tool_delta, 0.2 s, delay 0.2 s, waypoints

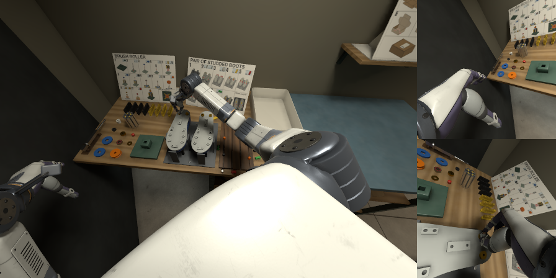R -166 537 580, 0 100 -1, -82 1 58, 4, tips 15 33 124, 16 59 125, 6 44 64, -10 41 57, -21 40 52. L -437 417 146, -4 98 20, 69 18 -70, 96, tips 15 12 123, 21 -106 124, 4 -106 125, -13 -107 122, -28 -104 102. Base. Head -40 54. Camera 671, 0 81 58, 100 0 0

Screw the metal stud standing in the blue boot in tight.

R501501500500500607496t501511497i502489496m500501498r500502499l500500500 L500500500499500500500 B500500500 E504500
